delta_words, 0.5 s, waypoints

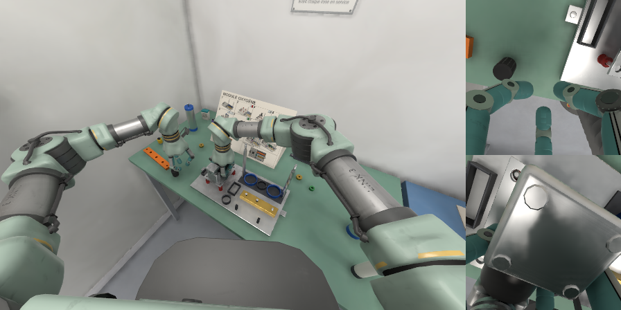R -38 556 433, 0 100 1, 83 0 -55, 27, tips 0 -50 146, 5 5 146, -5 5 146. L -221 515 442, 0 100 0, 98 0 19, 26, tips 0 21 146, 18 -11 146, -18 -10 147. Base. Camera 1493, 0 72 70, 100 0 0

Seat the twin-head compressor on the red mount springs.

R left 1 away 2 tipaway 0 open 13t500534491i465477464m534477465 L near 1 tipaway 0 open 1t500500500i500500500m500500500 B500500500
